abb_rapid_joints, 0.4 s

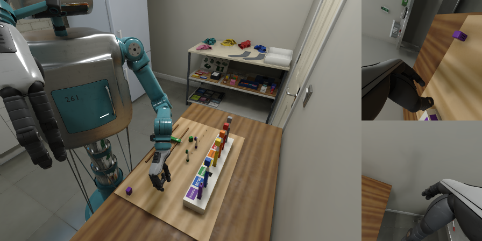R joints 105 12 -53 67 54 -107 42, 565 -100 554, 0 0 -100, 100 0 0, 96, tips 15 -12 123, 21 106 124, 4 106 125. L joints 14 21 -25 109 28 -65 -40, 467 145 96, 38 18 -91, -46 89 -1, 18, tips 15 -24 124, 16 -71 126, 6 -43 74. Torso joints 443. Base. Camera 840 -67 732, -64 47 -61, 58 82 3
T_ROB_R: MoveAbsJ [105.4,11.6,-53.0,66.6,54.4,-106.7,41.8], vmax, fine, tool0;
T_ROB_R: g_MoveTo 96.0;
T_ROB_R: Set_thumb [15.0,-12.0,123.1];
T_ROB_R: Set_index [21.2,105.6,124.3];
T_ROB_R: Set_middle [4.0,106.3,125.3];
T_ROB_L: MoveAbsJ [14.4,21.5,-25.1,109.3,27.7,-65.2,-39.6], vmax, fine, tool0;
T_ROB_L: g_MoveTo 17.9;
T_ROB_L: Set_thumb [15.3,-23.8,124.4];
T_ROB_L: Set_index [15.8,-70.5,125.7];
T_ROB_L: Set_middle [5.8,-42.9,74.0];
Set_torso [442.9];
Set_base [0.0,0.0,0.0];

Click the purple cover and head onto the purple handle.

T_ROB_R: MoveAbsJ [105.4,11.7,-52.9,66.7,54.4,-106.7,41.8], vmax, fine, tool0;
T_ROB_L: MoveAbsJ [13.6,14.5,-28.8,110.3,29.8,-74.8,-30.8], vmax, fine, tool0;
T_ROB_L: g_MoveTo 18.0;
T_ROB_L: Set_thumb [15.5,-23.5,124.5];
T_ROB_L: Set_index [15.7,-70.3,125.7];
T_ROB_L: Set_middle [5.7,-43.1,74.3];
Set_base [0.1,0.1,0.0];
